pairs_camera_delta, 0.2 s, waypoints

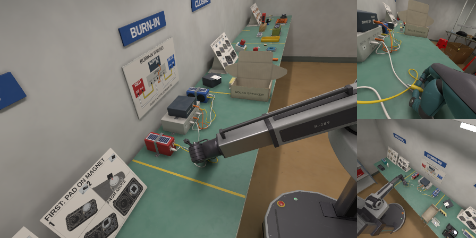R 137 191 1040, -13 53 84, 81 -43 40, 0, tips 18 37 104, 19 58 104, 7 32 72, -8 28 66, -17 31 57. Base. Camera 785, -15 -80 -58

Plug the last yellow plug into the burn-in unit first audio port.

position x=-1 y=-8 z=-6 rotation rx=+0.1 ry=+0.0 rz=+0.0 grip=+1 thumb thumb_x=+0 thumb_y=+5 thumb_z=-2 index index_x=+1 index_y=-6 index_z=-3 middle middle_x=+0 middle_y=+1 middle_z=-1 ring ring_x=+0 ring_y=+0 ring_z=-1 little little_x=+0 little_y=+0 little_z=+0 | base forward=+0 left=+0 turn_left=+0.0
